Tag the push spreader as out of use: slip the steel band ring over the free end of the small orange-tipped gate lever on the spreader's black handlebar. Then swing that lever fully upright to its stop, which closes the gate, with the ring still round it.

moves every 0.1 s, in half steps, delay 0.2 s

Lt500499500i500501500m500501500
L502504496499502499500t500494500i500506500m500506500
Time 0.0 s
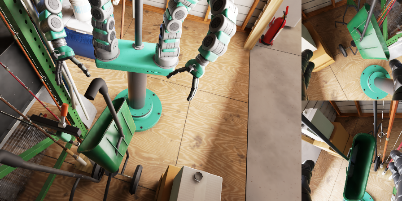C558 R418695398531573439406531490126t500425646i512574647m488574647e408621499 L543695391451582469437491577127t500575645i512426647m488426647e577623474

L505508485497506494500t500488500i500512500m500512500
L511516468495512488500t500488500i500512500m500512500
L517524451491520481500t500490500i500511500m500511500
L525532430485528473500t500493500i500511500m500511500
L532542413483534467500t500495500i500511500m500511500
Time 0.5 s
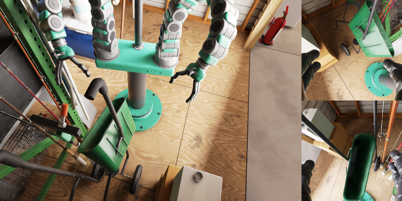C558 R418695398531573439406531490126t500425646i512574647m488574647e408621499 L545698386454584470442497581108t500563646i512439647m488439647e577624470

L532548408479540462500t500495500i500511500m500511500
L533548406476542459500t500494500i500511500m500511500
L532548408478542458500t500493500i500511500m500511500
L529548413478542458500t500492500i500510500m500510500
L527546418478542458500t500491500i500505500m500505500
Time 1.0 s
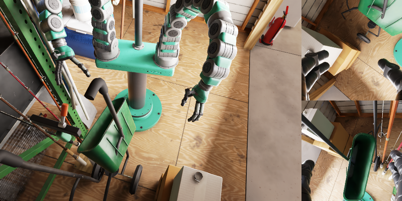C558 R418695398531573439406531490126t500425646i512574647m488574647e408622499 L554709362472591469479526594083t500554646i512455647m488455647e573629447

L526544422476542457500t500491500i500504500m500504500
L523544427475542458500t500491500
L520540430475544458500t500500499i500504499m500504499
L519540436476544459500t500488498i500512498m500512498
L516540441478542458500t500499500i500501500m500501500
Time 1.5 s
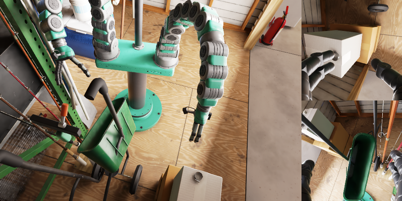C558 R418695398531573439406531490126t500425646i512574647m488574647e408621499 L561722340491591458530542586062t500541646i512463647m488463647e566637430

L515538445478542458500t500488499i500505500m500505500
L513538450476544459500t500502501i500494501m500494501
L512536454476544459500t500502500
L509532459477542461500
L507526466479538465500
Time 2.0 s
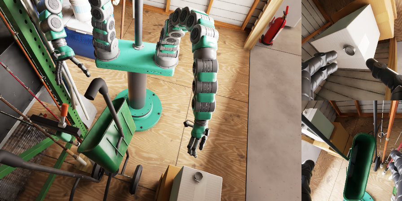C558 R418695398531573439406531490126t500425646i512574647m488574647e408621499 L565733325504581442575536555051t500535645i512467647m488467647e562646422

L505524476483532472500
L503518486487522480500
L502512490491514487500
L500506494496508493500
hold
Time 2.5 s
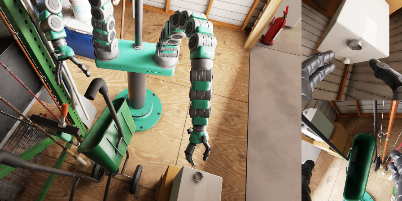C558 R418695398531573439406531490126t500425646i512574647m488574647e408621499 L566738317506570429595519526058t500538645i512463647m488463647e562652418

hold
L503504497t500497500i500503500m500503500
L505510490
L506518480t500498500i500502500m500502500
L508522473t500497500i500502500m500502500
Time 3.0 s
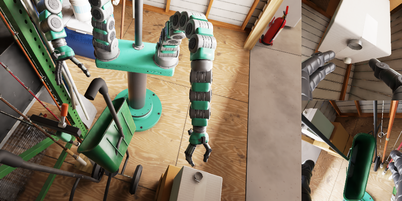C558 R418695398531573439406531490126t500425646i512574647m488574647e408621499 L567740316506570429596517524056t500537645i512464647m488464647e562653417

L510526466t500499500i500501500m500501500
L511530465
L507532472
L505528476497500500500
L505522479
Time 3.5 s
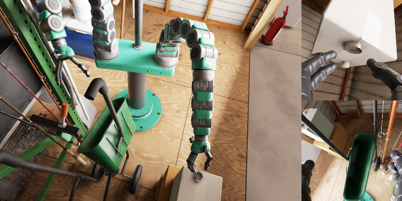C558 R418695398531573439406531490126t500425646i512574647m488574647e408622499 L569747308505570429596517524052t500535645i512466647m488466647e565661410

L504522480
L502518485
L500514492
L500510497
hold
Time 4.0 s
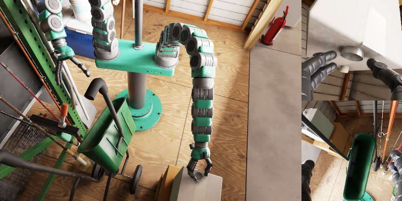C558 R418695398531573439406531490126t500425646i512574647m488574647e408622499 L570753303505569428596518524052t500535645i512466647m488466647e565667405

Lt500501500
Lt500498500i500503500m500503500
Lt500492500i500509500m500509500
Lt500489501i500512500m500512500
Lt500495501i500504500m500504500
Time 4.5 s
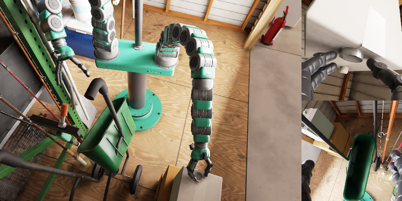C558 R418695398531573439406531490126t500425646i512574647m488574647e408621499 L570753303506569428596517524050t500534645i512468647m488468647e565668404

Lt500496499i500504499m500504499
Lt500494497i500506498m500504498
Lt500494498
L500502500t500497499i500504499m500502500
Lt500498500
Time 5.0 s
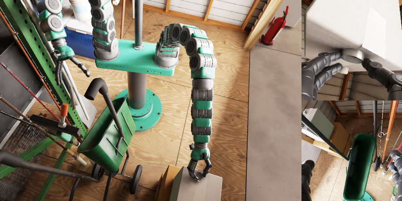C558 R418695398531573439406531490126t500425646i512574647m488574647e408621499 L570753303505569428596517524033t500525645i512475647m488478646e565668404

L500502500
hold
Li500505499
Li500504499
Li500505499
Lt500496499m500501500
hold
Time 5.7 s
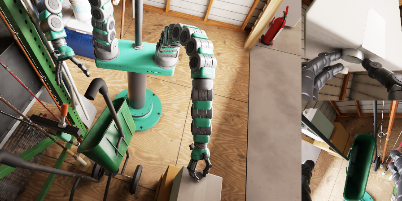C558 R418695398531573439406531490126t500425646i512574647m488574647e408621499 L570754303505569428596517524032t500526645i512475646m488479646e565668404

Lt500497499
hold
L499490501
L497476506499500501500
L494452508497498503500
L490430512496498504500
L478404518491496505500
L468386519491496505500t500496499
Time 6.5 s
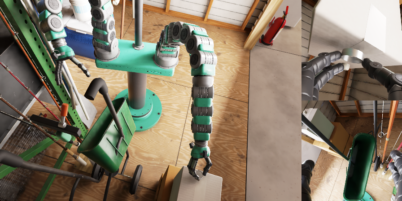C558 R418695398531573439406531490126t500425646i512574647m488574647e408621499 L569748304505568427595519524032t500526645i512475646m488479646e565664407

L461380520493498507500t500495499i500506499m500501500
L454378521491498508500t500494499i500507499
L447378519490496507500m500502499
L444382519490496507500t500493498i500509498m500502499
L441382519490496507500m500502499
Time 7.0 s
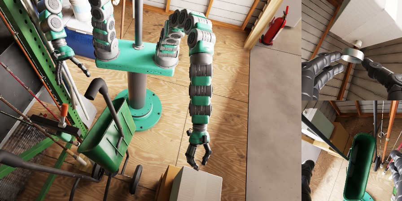C558 R418695398531573439406531490126t500425646i512574647m488574647e408621499 L560718309504562422593526525031t500525645i512474647m488480646e559647420

L438388519491498508500t500492498i500510498m500503500
L433386519491498508500m500502500
L431388520490496507500t500494499m500501500
L430394521491496505500t500497499i500508498m500498500
L426396520491498505500t500498500i500507498m500497501
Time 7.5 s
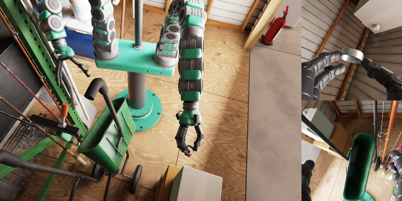C558 R418695398531573439406531490126t500425646i512574647m488574647e408621499 L544686315503555417590534526029t500524645i512474647m488483645e546631434

L426396520490496507500m500497501
L420396520490496507500
L417400519490496507500t500496499i500505499
L414408522490496507500
L410406521488498508500
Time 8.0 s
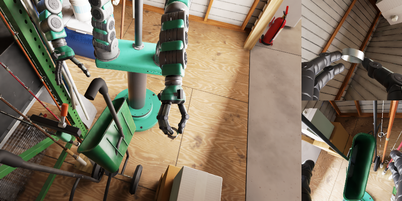C558 R418695398531573439406531490126t500425646i512574647m488574647e408621499 L523657320503548412587542526031t500526646i512475647m488480646e531621444

L409414522490496507500
L403414522488496508500
L400424522488496508500
L393428523487498507500
L387442523490496507500t500495499i500506499
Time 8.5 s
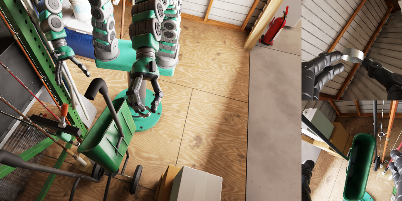C558 R418695398530573439406531490126t500425646i512574647m488574647e408621499 L498633326503540408583550525031t500526646i512475647m488480646e513617450

L383454521490496507500t500494498m500501499
L379464522487496507500t500493498i500507498m500502499
L379484519487498507500t500493498i500509498
L382500520488498505500t500492498i500510498m500503500
L397514516491498505500
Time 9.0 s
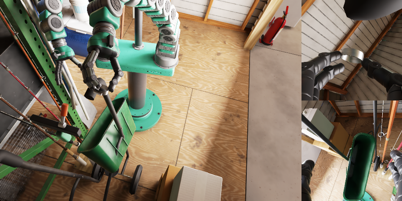C558 R418695398530573439405531490126t500425646i512574647m488574647e408621499 L467617333505531405579557523030t500525645i512474647m488481645e493622448

L419526510493498504500
L446524506t500492498i500512497e464534490
L467516506t500493498i500511497
L484508501499500501500t500496499i500509498m500498500
Lt500497499i500508498m500497500
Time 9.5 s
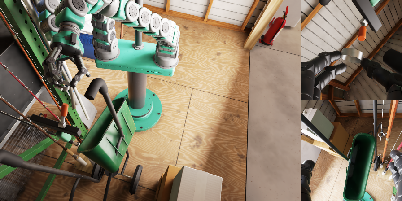C558 R418695398531573439406531490126t500425646i512574647m488574647e408621499 L442620337505525403576562520028t500524645i512474647m488484645e477636442

hold
hold
L504504496499500499500
L509506492499498496500
L510508490500496492500
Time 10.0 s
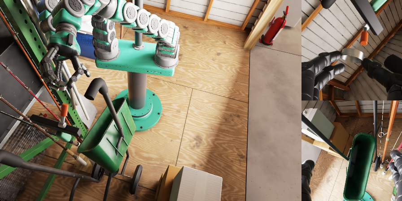C558 R418695398531573439406531490126t500425646i512574647m488574647e408621499 L440621338505524403575563520030t500525645i512475647m488481645e476637442

L509510489499494487500
L508512488496490484500
L506510489495488480500
L505510490495486474500t500495499
L502510490494486473500
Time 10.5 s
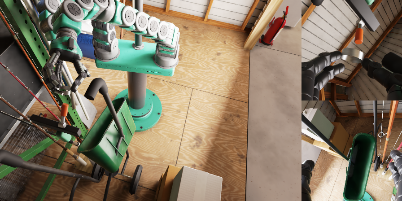C558 R418695398531573439406531490126t500425646i512574647m488574647e408621499 L443623335512522403580556523031t500525645i512475647m488481645e474641439

L499512487494486476500m500501500
L499510490495488480500t500494498i500508498
L496512490496490484500t500493498i500509498m500502500
L498516486498492489500t500494498i500508498m500501500
L498520483499496493500t500495499
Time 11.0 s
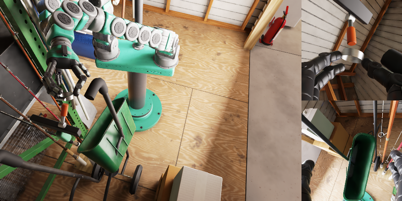C558 R418695398531573439406531490126t500425646i512574647m488574647e408621499 L444626332527513405587538530030t500525645i512475647m488481645e464649436

L495518483t500496499i500507498m500499500
L494520481
L491524478
L491526476
L492528474
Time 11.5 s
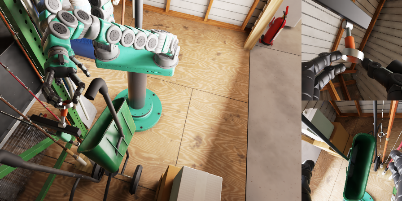C558 R418695398531573439406531490126t500425646i512574647m488574647e408621499 L443631327531511406588534533030t500525645i512475647m488482645e460655432

L494526476
L492522477
L494518481
L498514489t500497499i500505499
L499508496t500499500i500502500
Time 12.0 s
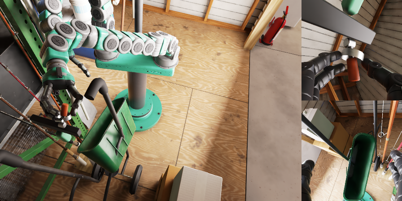C558 R418695398531573439406531490126t500425646i512574647m488574647e408621499 L440638321531511406588533533030t500525645i512475647m488481645e456662427

Lt500501500i500499500
Lt500501500i500499500m500498500
Lt500502500i500498500m500497500
L500502500t500502500i500498500m500496500
Lt500506500i500494500m500491501
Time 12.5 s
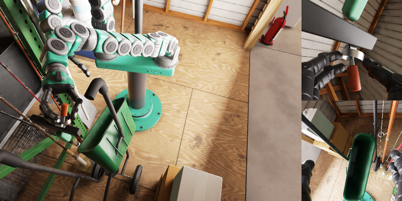C558 R418695398531573439406531490126t500425646i512574647m488574647e408621499 L440639319531511406588533533033t500527646i512473647m488481645e456663426

Lt500509500i500491500m500487501
Li500494500
hold
Lm500496501
hold
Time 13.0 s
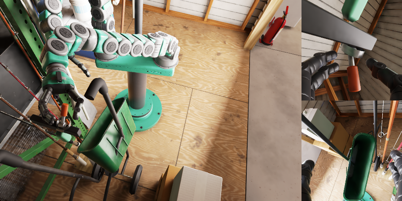C558 R418695398531573439406531490126t500425646i512574647m488574647e408621499 L440640319531511406588533533051t500535646i512466647m488469646e456663425

Lm500499500
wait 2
L494498503
L487498507500502500500
L480494513500504500500
L475488520500506500500e495498513
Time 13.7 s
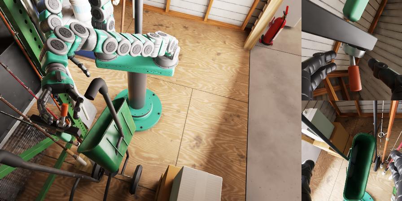C558 R417695398531573439406531490126t500425646i512574647m488574647e408621499 L439639320531511405588534533054t500536646i512466647m488465647e455663426

L479482525499510501500e504514502
L488478522499514501500e517522492
L494482511500516500500
L497480503500514500500
L499480493500512500500
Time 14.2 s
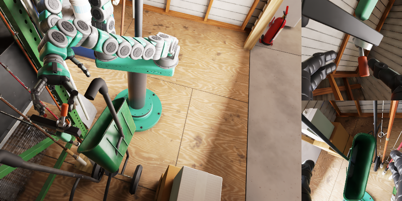C558 R418695398531573439406531490126t500425646i512574647m488574647e408622499 L434635325522511403591534524054t500536646i512466647m488465647e456665427

L498478486499512499500t500499500
L495478483499512499500
L495482483500512500500t500498500
L495486483499510501500
L496488481499508501500
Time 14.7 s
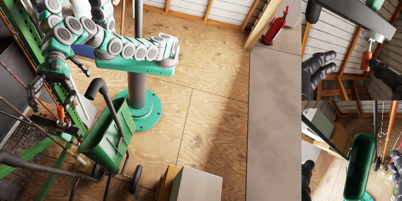C558 R418695398531573439406531490126t500425646i512574647m488574647e408621499 L433630322511511401593534514055t500537646i512466647m488465647e461663424

L496492484500506500500
L496496490t500498499
L497502491500502500500
hold
Lt500498500
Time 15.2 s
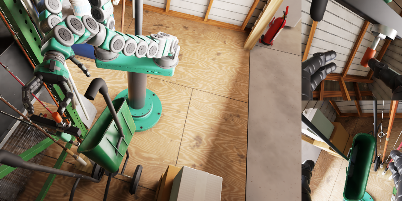C558 R418695398531573439406531490126t500425646i512574647m488574647e408621499 L432628319506511401593535510055t500537645i512466647m488465647e463659424

Lt500497500
L499502499499502499500
L497502506
L497502517500502497500t500500501i500496499m500497500
L491498538t500507501i500491500m500491500
L491494558t500515500i500486499m500486500
